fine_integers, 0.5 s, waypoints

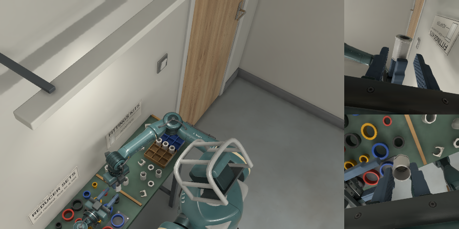R 445 76 197, 0 -1 -100, -22 -98 1, 29. L 445 118 170, -1 -100 0, 100 -1 0, 44. Base. Camera -111 683 1764, 29 -55 -78, -83 -55 8
44523,7580,19674,31137,-3491,82,2910,44466,11797,17050,12182,12033,-12129,4415,0,0,0

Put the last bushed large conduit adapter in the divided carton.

44577,9529,19683,31168,-3504,105,2412,44455,11759,17059,12184,12038,-12126,4415,-15,-13,0
